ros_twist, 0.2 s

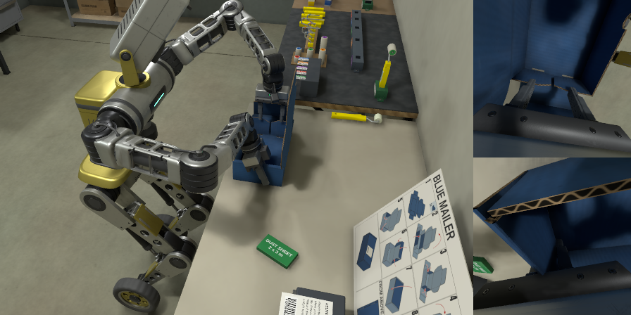R 454 -30 804, 40 -9 -91, -1 99 -11, 17. L 423 222 866, 1 0 -100, -100 -2 -1, 65. Base. Camera 580 -881 1658, -19 72 -66, 97 24 -1

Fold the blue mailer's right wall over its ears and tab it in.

right_twist: {linear: {x: 0.001, y: -0.005, z: -0.027}, angular: {x: -0.05, y: 0.00, z: 0.00}}
right_gripper: {position: 0.014}
left_twist: {linear: {x: 0.000, y: 0.000, z: 0.000}, angular: {x: 0.00, y: 0.00, z: 0.00}}
left_gripper: {position: 0.065}
cmd_vel: {linear: {x: 0.000, y: 0.000}, angular: {z: 0.00}}
